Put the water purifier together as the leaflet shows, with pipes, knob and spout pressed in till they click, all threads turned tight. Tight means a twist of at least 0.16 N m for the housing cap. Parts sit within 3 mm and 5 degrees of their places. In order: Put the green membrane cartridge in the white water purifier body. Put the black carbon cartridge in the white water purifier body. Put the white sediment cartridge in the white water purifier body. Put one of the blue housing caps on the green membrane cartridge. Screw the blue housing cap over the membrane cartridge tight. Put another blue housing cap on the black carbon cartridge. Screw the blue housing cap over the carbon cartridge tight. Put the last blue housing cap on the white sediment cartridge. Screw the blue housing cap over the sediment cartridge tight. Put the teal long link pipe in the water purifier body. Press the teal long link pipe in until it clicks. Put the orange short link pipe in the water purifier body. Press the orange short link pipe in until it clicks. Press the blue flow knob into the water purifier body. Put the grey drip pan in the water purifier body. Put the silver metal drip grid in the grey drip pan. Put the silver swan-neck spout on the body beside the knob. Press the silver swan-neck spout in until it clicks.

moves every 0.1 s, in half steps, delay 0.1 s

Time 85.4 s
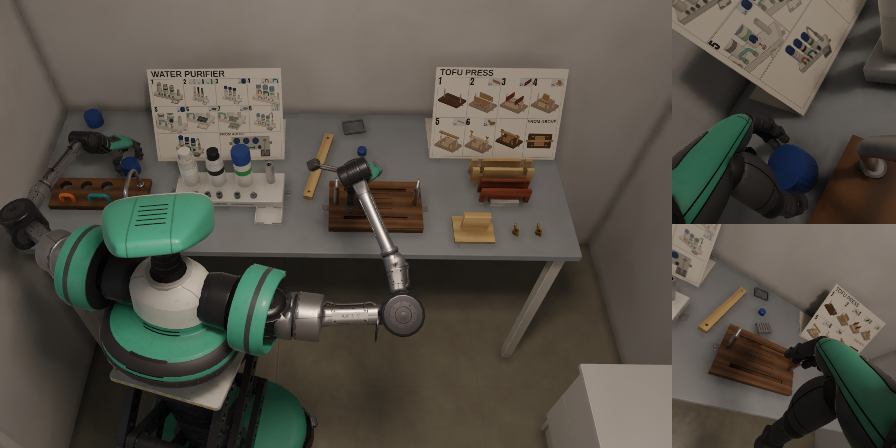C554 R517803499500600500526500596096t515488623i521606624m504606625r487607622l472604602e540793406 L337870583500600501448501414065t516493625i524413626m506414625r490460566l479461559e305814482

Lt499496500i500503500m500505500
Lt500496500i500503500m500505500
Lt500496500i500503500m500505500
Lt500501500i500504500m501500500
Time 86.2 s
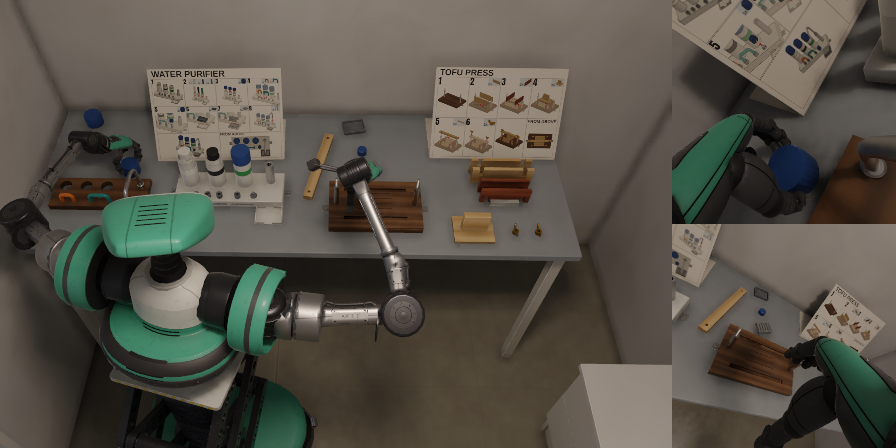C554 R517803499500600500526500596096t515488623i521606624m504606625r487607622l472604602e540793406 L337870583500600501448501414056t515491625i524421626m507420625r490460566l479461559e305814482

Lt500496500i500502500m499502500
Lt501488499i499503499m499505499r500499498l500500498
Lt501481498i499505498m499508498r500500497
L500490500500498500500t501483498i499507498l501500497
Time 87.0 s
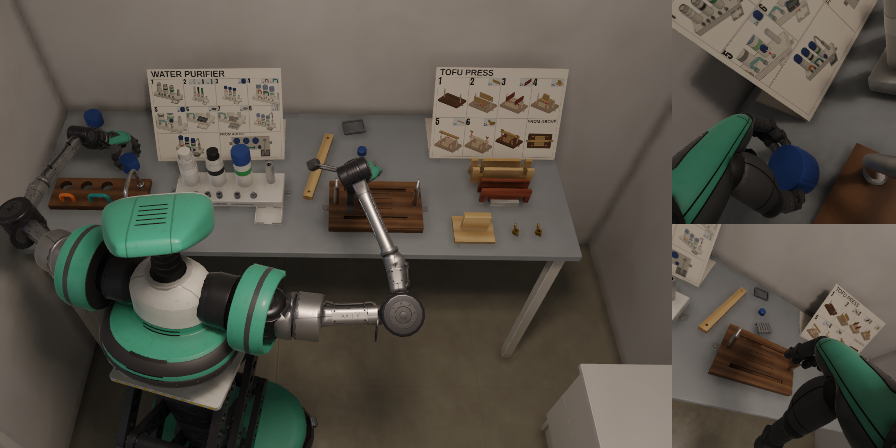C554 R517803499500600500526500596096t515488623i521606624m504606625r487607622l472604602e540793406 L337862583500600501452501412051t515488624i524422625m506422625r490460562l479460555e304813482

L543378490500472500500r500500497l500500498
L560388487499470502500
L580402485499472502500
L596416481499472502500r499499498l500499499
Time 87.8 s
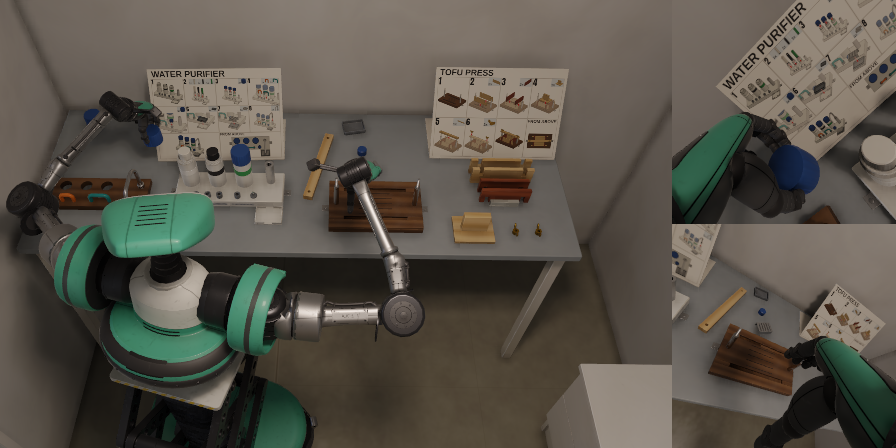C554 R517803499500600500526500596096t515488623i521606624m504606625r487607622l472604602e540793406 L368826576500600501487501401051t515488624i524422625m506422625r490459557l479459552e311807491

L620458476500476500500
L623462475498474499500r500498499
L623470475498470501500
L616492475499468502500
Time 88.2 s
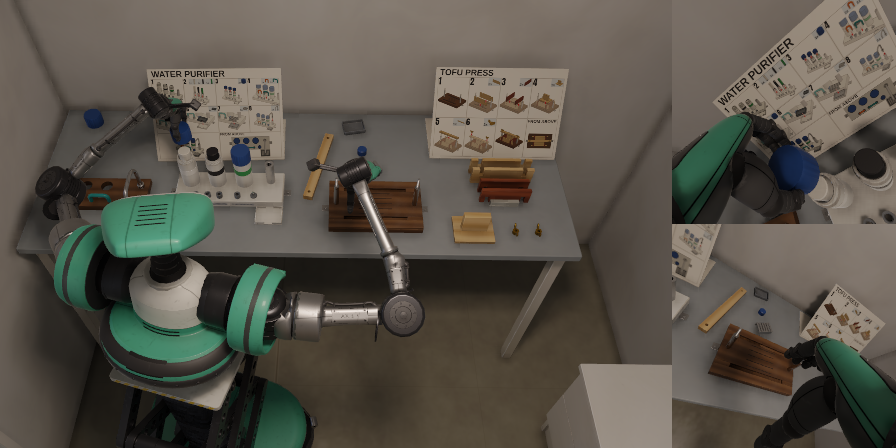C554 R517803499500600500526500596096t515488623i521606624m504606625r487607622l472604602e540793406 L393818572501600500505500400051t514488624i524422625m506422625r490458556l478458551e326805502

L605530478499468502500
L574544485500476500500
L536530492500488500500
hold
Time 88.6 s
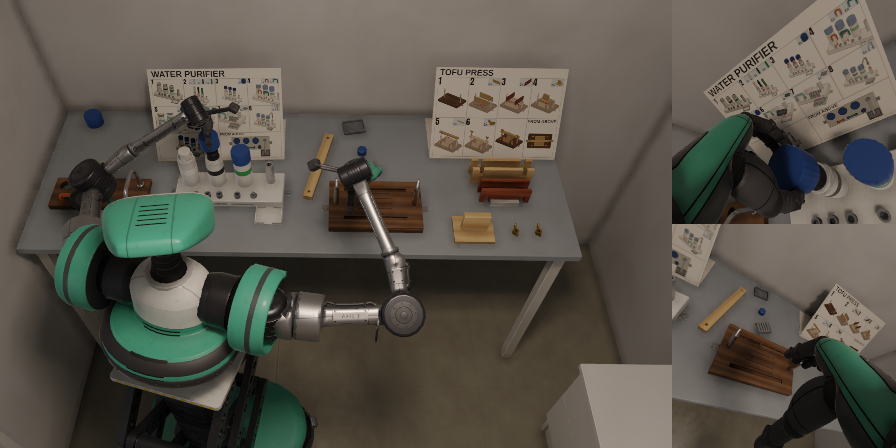C554 R518803499500600500526500596096t515488623i521606624m504606625r487607622l472604602e540793405 L411823568500600500524500403051t514488624i524422625m506422625r490457556l478458551e345806509

hold
hold
L498508499e492498500
L496516501502500499500
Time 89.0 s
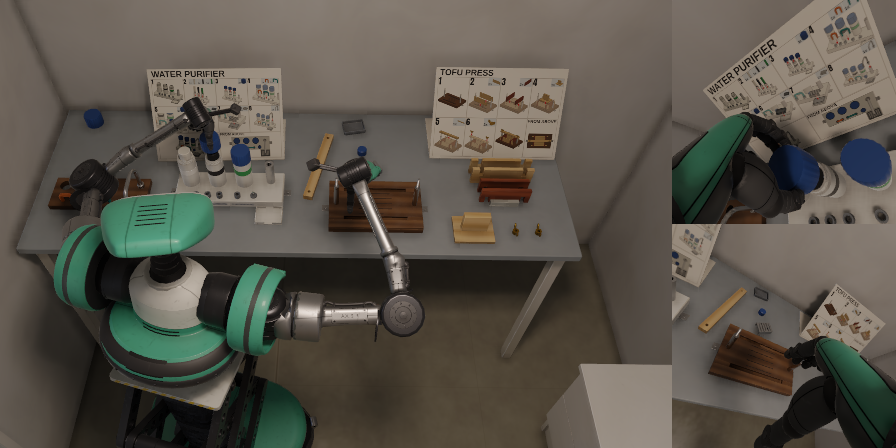C554 R517803499500600500526500596096t515488623i521606624m504606625r487607622l472604602e540793405 L411823568500600500524500403051t514488624i524422625m506422625r490457556l478458551e346807509

L496526501
L498530501
L500544500
L501552498500506500500
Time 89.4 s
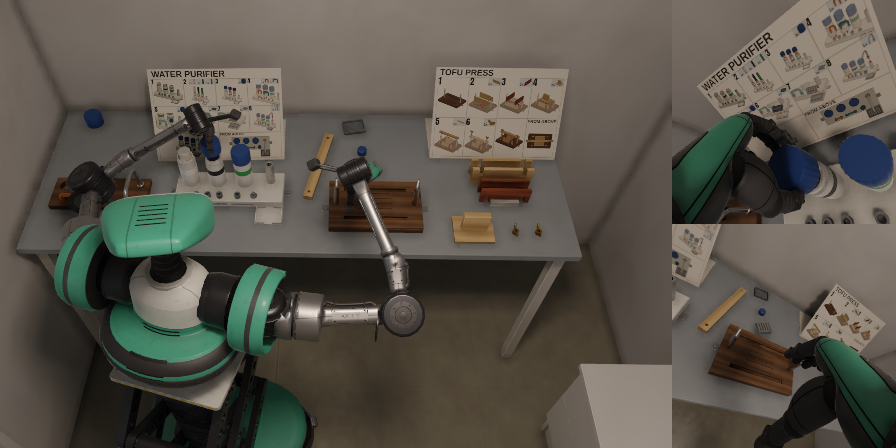C554 R517803499500600500526500596096t515488623i521606624m504606625r487607622l472604602e540793406 L411829568500600501524501403051t514488624i524422625m506422625r490457556l478458551e344808509

L500540500500538500500
L500516500500574500500
L498500501501596498500e434498476
L498500501501596498500
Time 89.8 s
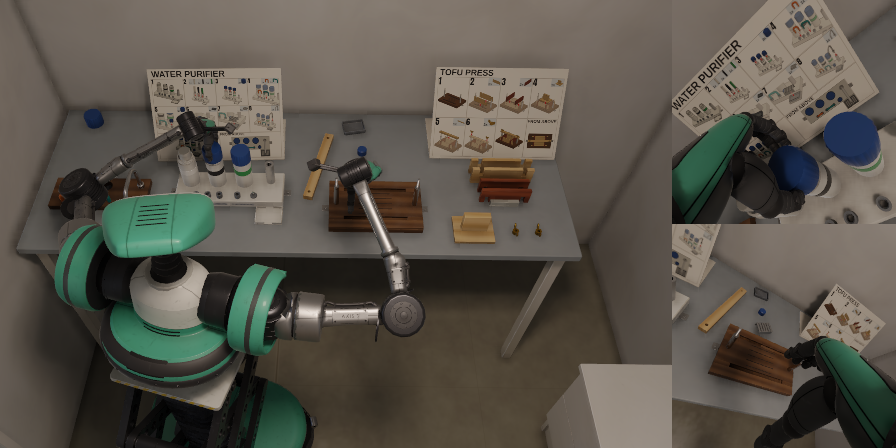C554 R517803499500600500526500596096t515488623i521606624m504606625r487607622l472604602e540793406 L411835568500600501492501400051t515489624i524423625m506423625r490457556l478458551e338812506

L498500501501564498500
hold
hold
hold
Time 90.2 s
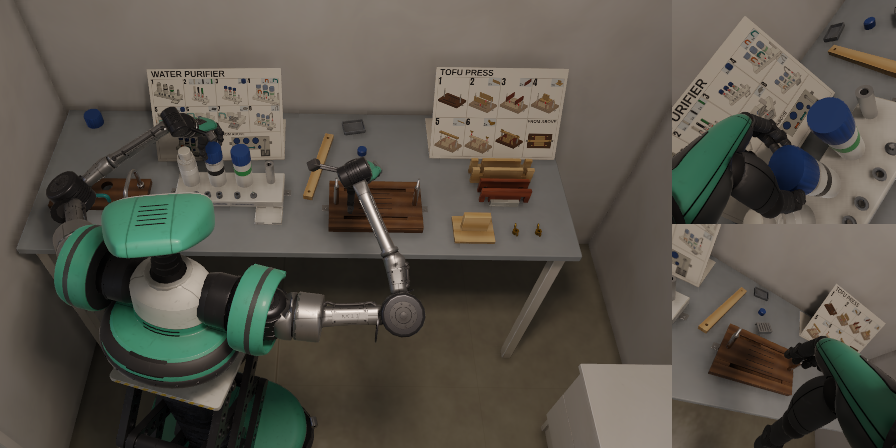C554 R517803499500600500526500596096t515488623i521606624m504606625r487607622l472604602e540793405 L411835568501600501457501410051t515489624i524423625m506423625r490457556l478458551e330812503

hold
L498502501t500491499i500504499m500504499
Lt499500500i500501500m500501500
Lt500501500i500499500m500499500
Lt500501500i500498500m500498500
Lt500502500i500498500m500497500
L499496498504500501500t500502500i500497500m500497500
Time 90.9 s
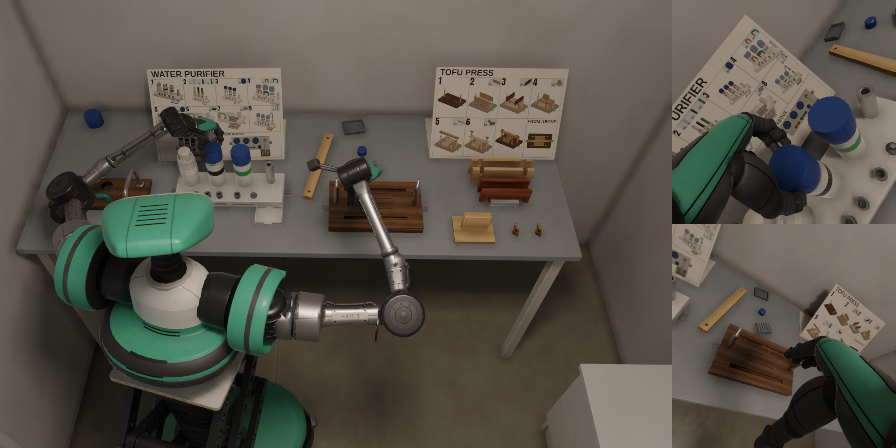C554 R517803499500600500526500596096t515488623i521606624m504606625r487607622l472604602e540793406 L411836568501600501457501410055t516491624i524421625m506421625r490457556l478458551e330812503

L492476491524488510500t500507500i500491500m500491500r500501504l500500502
L484462483545478518500t499504500l500501503
L485472468552474520500t499501500r500502507l501503504
L492500458545478518500l501502505
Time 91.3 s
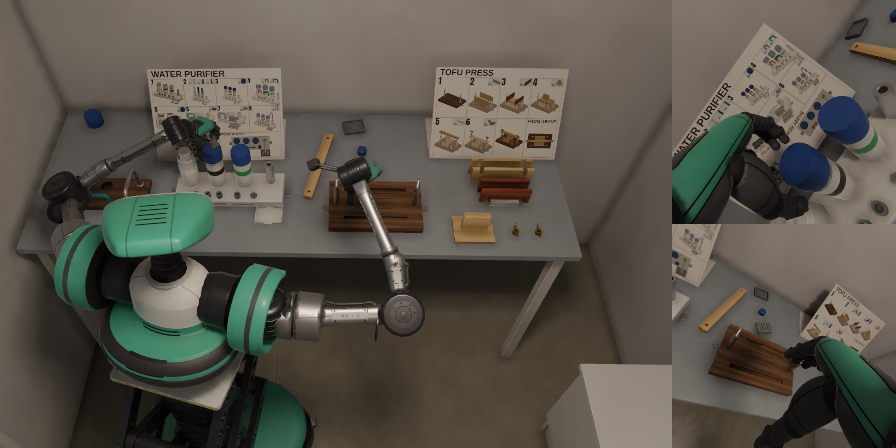C554 R517803499500600500526500596096t515488623i521606624m504606625r487607622l472604602e540793406 L408831566493598520465516408069t515496624i524412625m506413625r490458559l478459553e328811502

L499522468528486511500r500499503l500500503
L505530485511494505500r500500502l500500503
L521524486r500500502
L536518471l500500502
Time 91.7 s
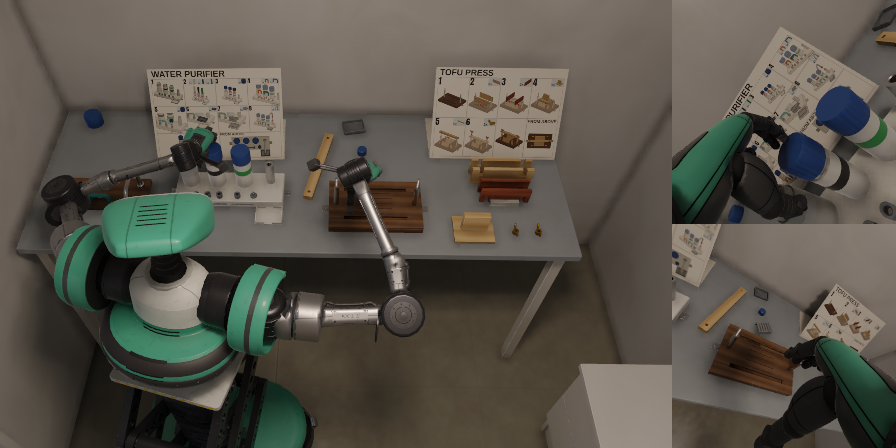C554 R517803499500600500526500596096t515488623i521606624m504606625r487607622l472604602e540793406 L408834562485592536471531409068t515495624i523411625m506412625r490459564l478461558e327813501

L525516451l500500501e513504506
L497514443i502504501r500501501
L462512453i502507501
L438510477i501510501
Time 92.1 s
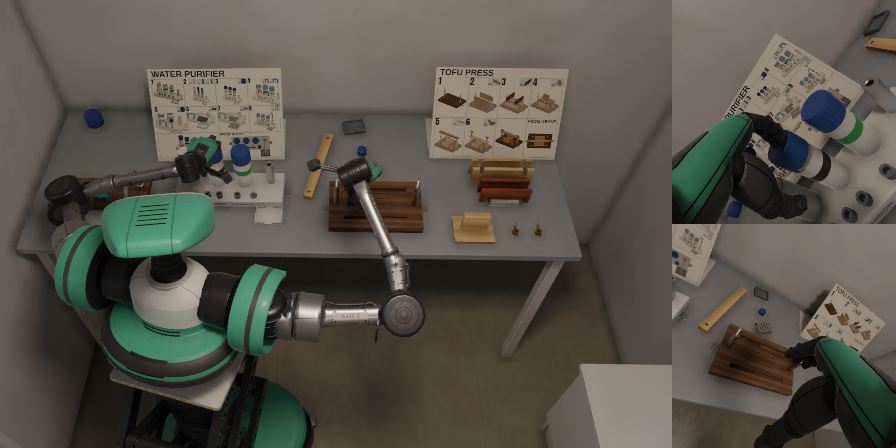C554 R518803499500600500526500596096t515488623i521606624m504606625r487607622l472604602e540793406 L411835553485592537471532410073t515495624i524404625m506409625r490459566l478461559e328814502

L431512514i500512501m501503500
L444512546i499512501
L478514564i498512501
L513516567i497511501m500499500
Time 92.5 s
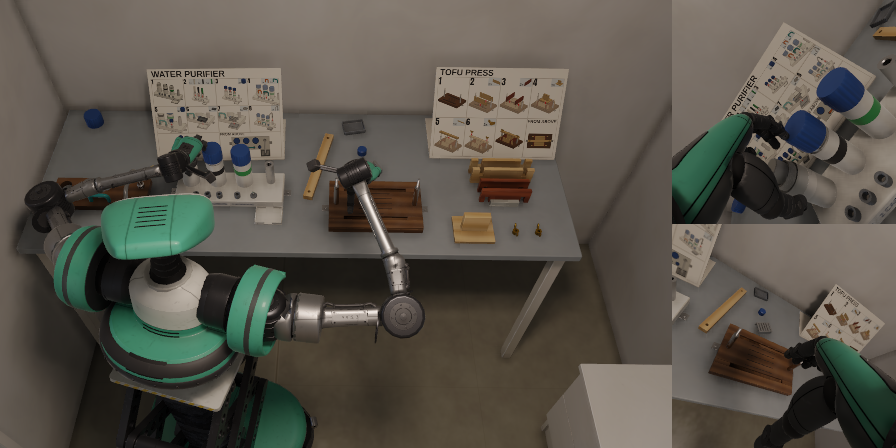C554 R517802499500600501526499596096t515488623i521606624m504606625r487607622l472604602e540793405 L400834556486592537471532410069t515495624i526408625m507412625r490460566l478461559e318813496

L544516547i497511500e553504533
L559518520
L557520484i500504500
L543520455i502502501
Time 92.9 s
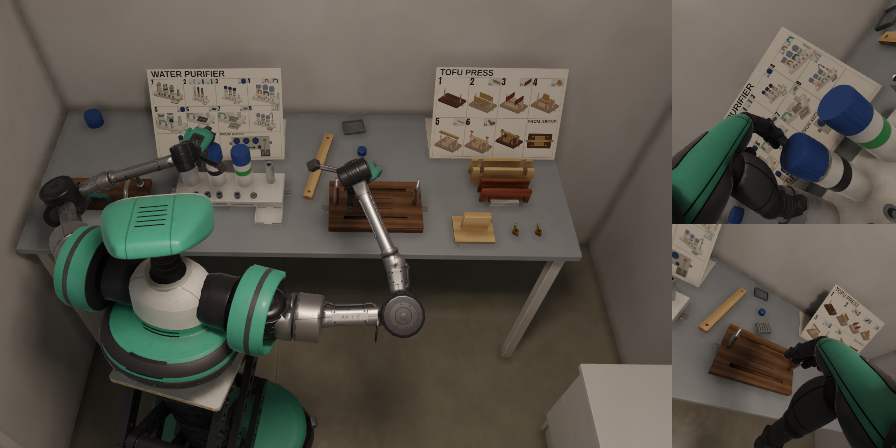C554 R517802499500600500526499597096t515488623i521606624m504606625r487607622l472604602e540793405 L409834563485592537471532410066t515495624i521417625m507411625r490460566l478461559e326813501

L513518437i502502501
L480516437i502504501
L449514461i503507500
L433514492i502509500
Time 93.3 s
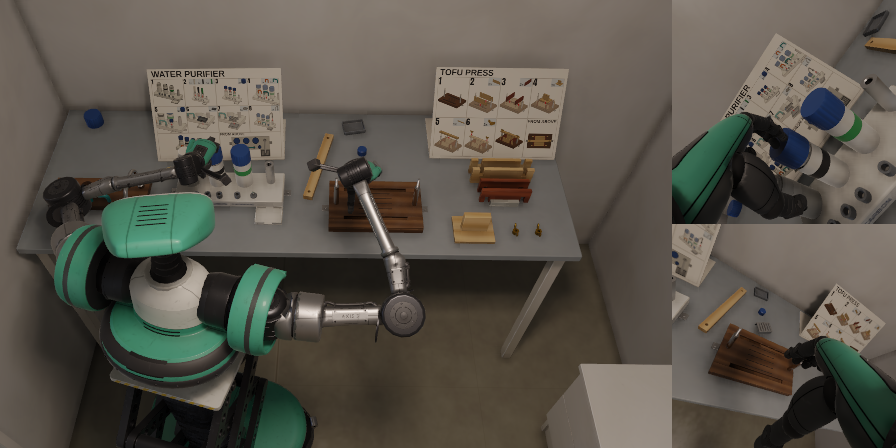C554 R518803499500600500526500596096t515488623i521606624m504606625r487607622l472604602e540793406 L410835551485592537471532410070t515495624i523408625m507411625r490460566l478461559e327815501

L437514529i501510500e452484473
L456516555
L492516567i499508501
L527516563
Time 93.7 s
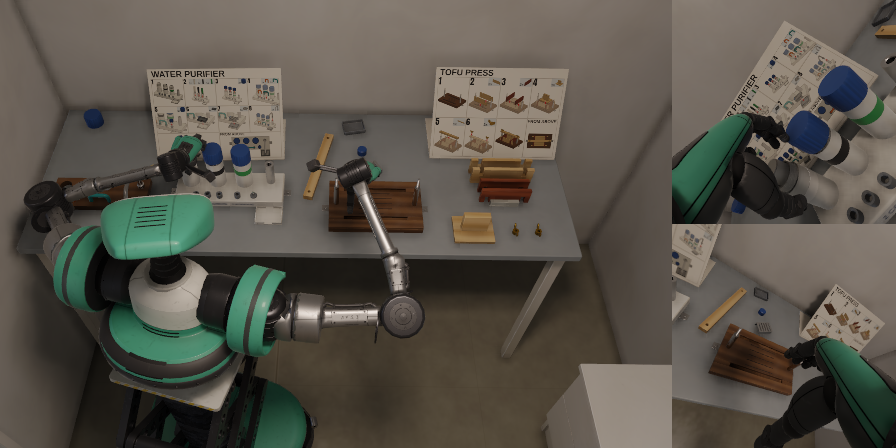C554 R517802499500600501526499596096t515488623i521606624m504606625r487607622l472604602e540793405 L400835557486592537471532410068t515495624i525412625m507411625r490460566l478461559e318812496

L551518537
L563520507i500504500
L553520470i501501500
L533520445i502501500e520506508
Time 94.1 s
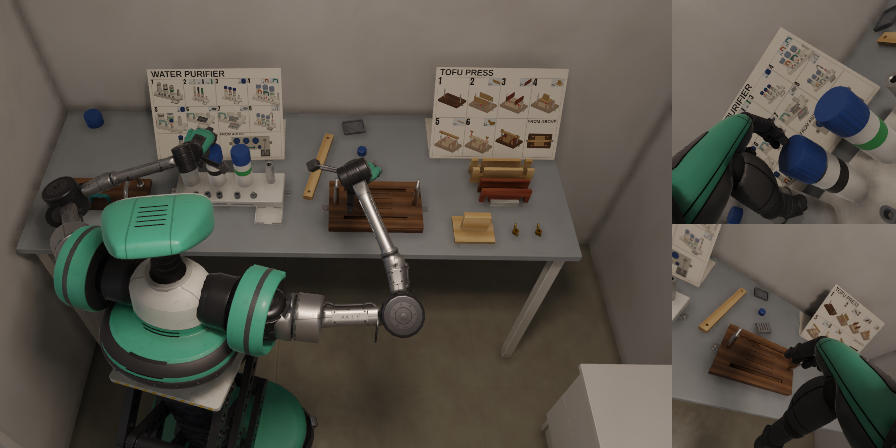C554 R517802499500600500526499596096t515488623i521606624m504606625r487607622l472604602e540793406 L410835562485592537471532410066t515495624i522416625m507411625r490460566l478461559e327814501

L498518437i502501500e487500494
L469514444i503505501
L442512472i502507501
L431512506i500510501
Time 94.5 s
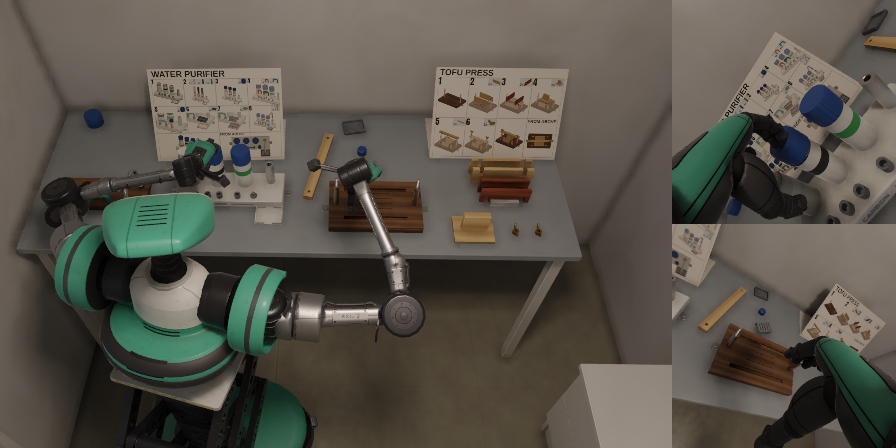C554 R518803499500600500526500596096t515488623i521606624m504606625r487607622l472604602e540793406 L409836551485592537471532410071t515495624i525407625m507411625r490460566l478461559e326815500

L442514541i499511500
L468514563i498510500
L507516567
L535516555i498508501
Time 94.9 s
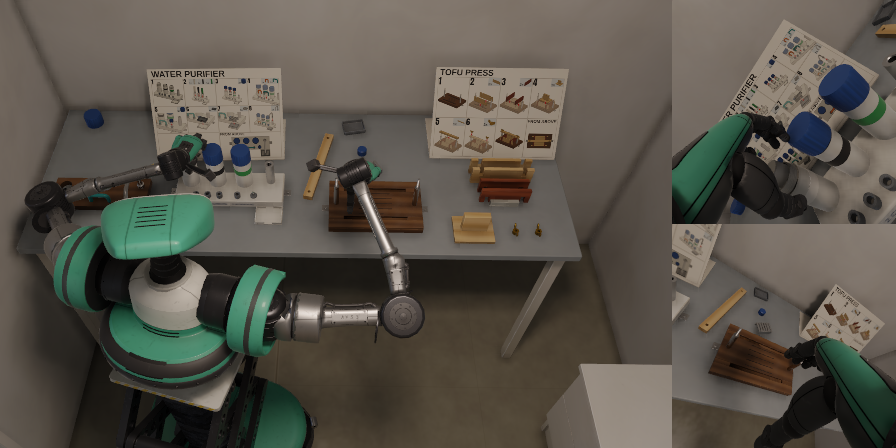C554 R517802499500600501526499596096t515488623i521606624m504606625r487607622l472604602e540793406 L400835558486592537471532410068t515495624i526412625m507411625r490460566l478461559e318813496

L549518517e549506530
L545518484i499503501
L530518478i500501500
Li501505500
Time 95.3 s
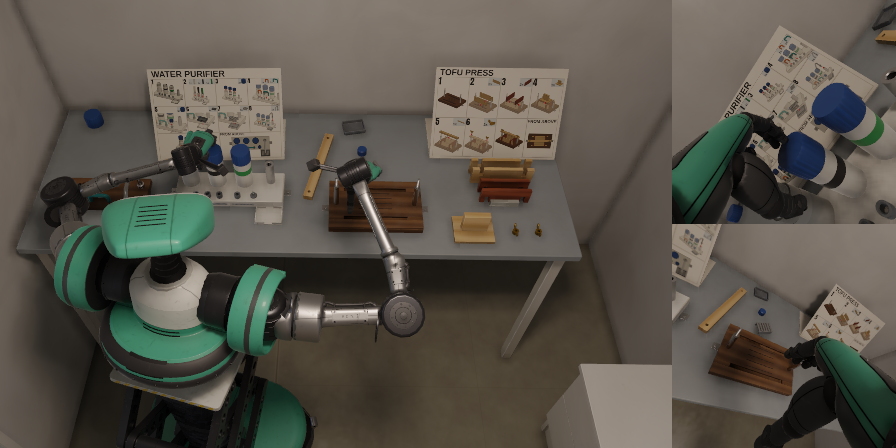C554 R517803499500600500526500596096t515488623i521606624m504606625r487607622l472604602e540793406 L409836561485592537472532409068t515495624i522411626m507411625r490460566l478461559e326814501

Li502506500
hold
Li503507500
L507512492
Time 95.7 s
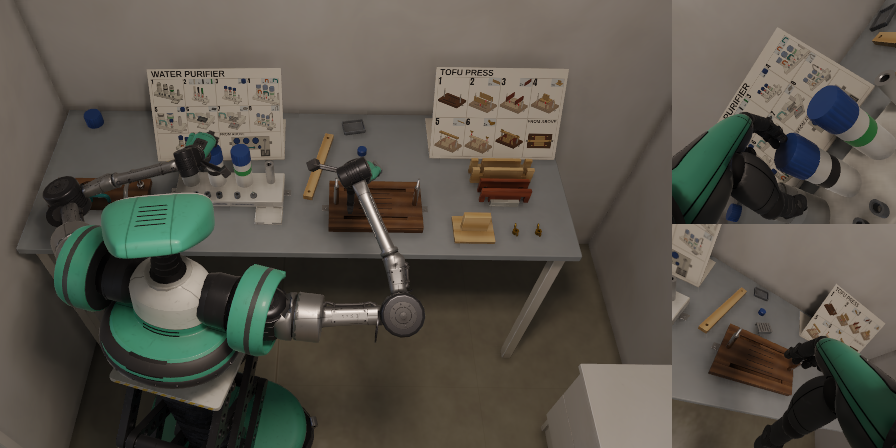C554 R517802499500600500526500596096t515488623i521606624m504606625r487607622l472604602e540793406 L409836560485592537472531409069t515495624i522410625m507411625r490460566l478461559e328814501

L518512470i503508500
L515514452
L487512448i503510501
L459506462
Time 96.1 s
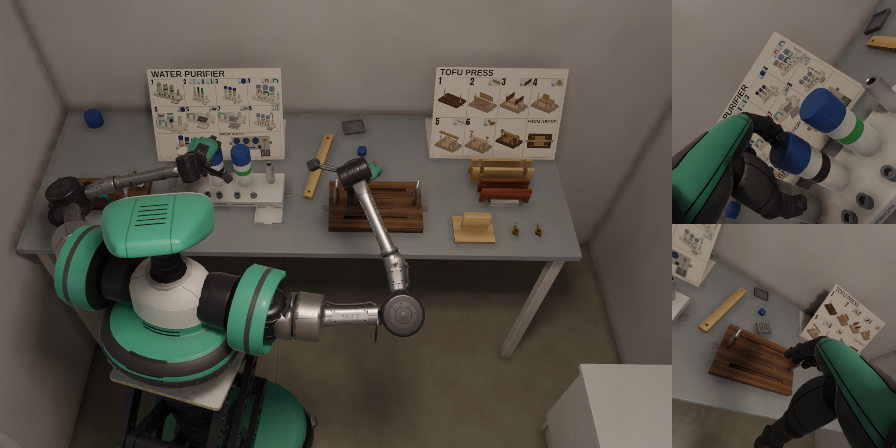C554 R517803499500600500526500596096t515488623i521606624m504606625r487607622l472604602e540793406 L411836554485592537472532410070t515495624i524408625m507411625r490460566l478461559e329815501

L454488492i501513501
L474478530i499513501
L507480573i498509500e524486518
L529492588490494497500i498496500e551492530
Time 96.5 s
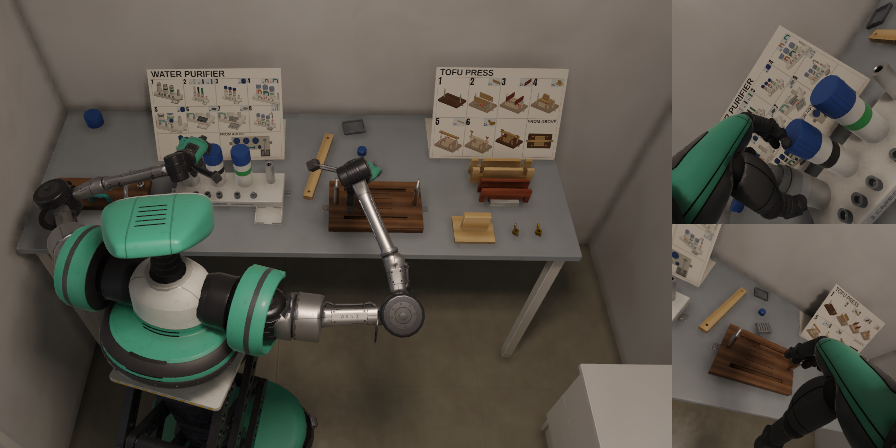C554 R517802499500600500526500596096t515488623i521606624m504606625r487607622l472604602e540793406 L405833555484592535471530409064t515495624i526420626m507411625r490460566l478461559e323814498

L529506570477480485500i498492499e560498531
L519514539462466474500
L510518522456458468500
L507516512458462473500
